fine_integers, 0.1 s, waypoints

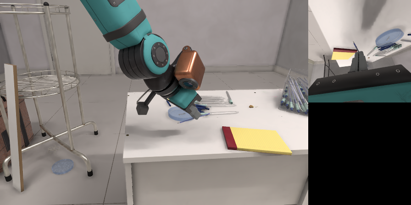R 762 -377 66, 64 -24 -73, 35 94 0, 1. Camera 304 -604 309, 72 58 -39, 63 -78 0
76222,-37659,6566,4339,23615,-1641,84

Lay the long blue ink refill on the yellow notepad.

79247,-44042,7177,4332,23604,-1698,0
